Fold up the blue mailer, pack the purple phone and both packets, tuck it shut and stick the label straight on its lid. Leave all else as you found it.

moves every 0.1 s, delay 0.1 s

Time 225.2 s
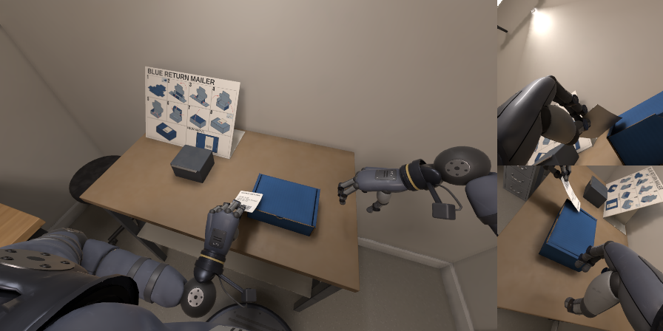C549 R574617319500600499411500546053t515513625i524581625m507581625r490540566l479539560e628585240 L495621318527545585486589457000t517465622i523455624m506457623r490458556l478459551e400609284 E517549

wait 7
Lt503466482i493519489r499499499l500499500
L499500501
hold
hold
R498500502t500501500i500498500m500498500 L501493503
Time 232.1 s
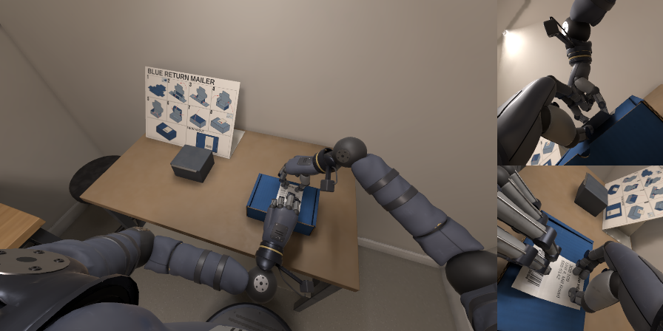C549 R535631343500600500412500548021t515529624i523564625m506565624r490541563l478540557e602596270 L530626323523545586471588462023t515476625i523438625m506438625r490460566l479461559e432621291 E517549

Rt500499500 L497497495t497500499l500500501
L497496492t498499499
L497495490t501497500
Rr500500501l500500501 L496496487t502495500
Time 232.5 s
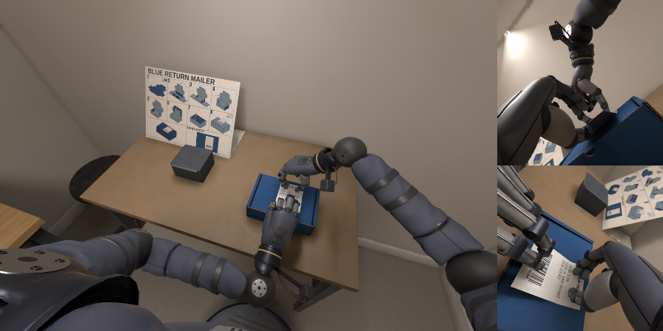C549 R535631342500600500412500548021t515528624i523564625m506565624r490541563l479539558e602596270 L529624320523545586471588462023t513476624i523438625m506438625r490460566l478461560e432622290 E517549

Rt500499500 L494497485t502494500
L490496482
L488495481e492501494
Rm500502501 L492497488
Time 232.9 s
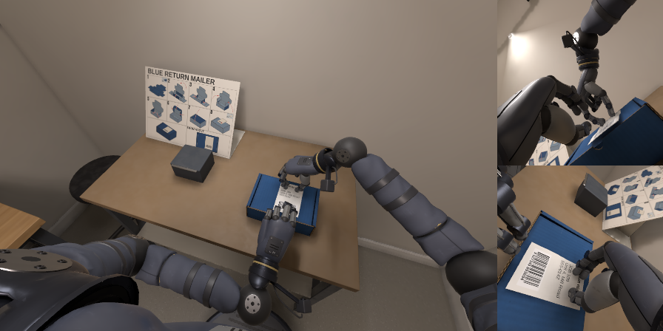C549 R535631342500600500412499548021t515528624i523564625m506565624r490541564l479539558e602596269 L525622313523545586471588462017t515470624i523438625m506438625r490460566l478461560e429623287 E517549

hold
hold
hold
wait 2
L501501501
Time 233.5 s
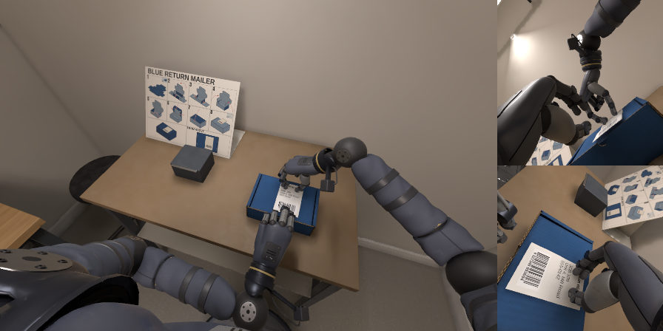C549 R535631342499600500412499548021t515528624i523564625m506565624r490541564l479539558e602596269 L524622311523545586471588462016t515469624i523438625m506438625r490460566l478461560e428623286 E517549

hold
hold
hold
R501498500 L479496498
R500492498 L457491495
